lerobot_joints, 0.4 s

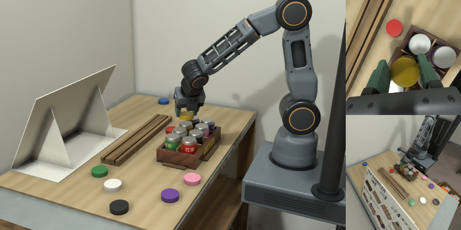R joints -17 3 128 -44 45 -80, 438 18 940, 33 -41 -85, -79 -61 -1, 51. Torso joints 422. Base. Camera -54 1205 1444, 39 -84 -38, -91 -41 0
{"j1.pos": -16.7, "j2.pos": 3.3, "j3.pos": 128.2, "j4.pos": -43.9, "j5.pos": 44.7, "j6.pos": -79.7, "grip.pos": 54, "t1.pos": 421.6, "forward.pos": 0.0, "left.pos": 0.0, "turn_left.pos": 0.0}

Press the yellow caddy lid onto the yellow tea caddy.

{"j1.pos": -16.6, "j2.pos": 6.4, "j3.pos": 129.5, "j4.pos": -47.3, "j5.pos": 41.7, "j6.pos": -75.3, "grip.pos": 43, "t1.pos": 421.6, "forward.pos": 0.0, "left.pos": 0.0, "turn_left.pos": 0.0}
